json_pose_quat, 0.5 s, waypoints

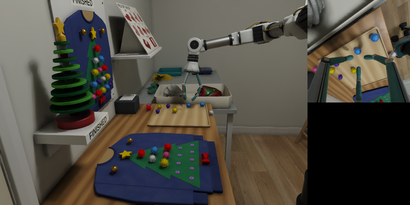R 493 -484 889, 13 23 -97, -51 85 14, 39, tips 0 -26 200, 23 13 199, -22 13 199. Base. Camera 466 717 1281, 17 -93 -32, -98 -16 -6
{"arm": {"position": [0.493, -0.484, 0.889], "rotation": [0.091, -0.256, 0.958, 0.095], "gripper": 0.039, "thumb": [0.000, -0.026, 0.200], "index": [0.023, 0.013, 0.199], "middle": [-0.022, 0.013, 0.199]}, "base": [0.000, 0.000, 0.000]}

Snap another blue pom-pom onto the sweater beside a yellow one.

{"arm": {"position": [0.490, -0.501, 0.866], "rotation": [0.090, -0.255, 0.958, 0.093], "gripper": 0.040, "thumb": [0.000, -0.026, 0.199], "middle": [-0.023, 0.013, 0.199]}}
